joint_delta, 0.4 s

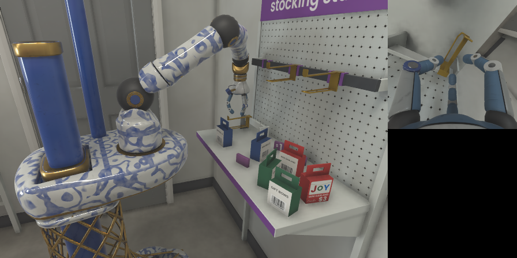R joints 14 55 56 83 -49 66 -31, 578 170 110, 4 -1 -100, 16 99 0, 45, tips 0 -28 147, 28 16 147, -27 16 147. Torso joints 578. Base. Camera -79 -716 461, 39 84 -38, 90 -43 -2

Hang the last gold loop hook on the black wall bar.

R507525500509477474510499t500500500i500500500m500500500 B500500500
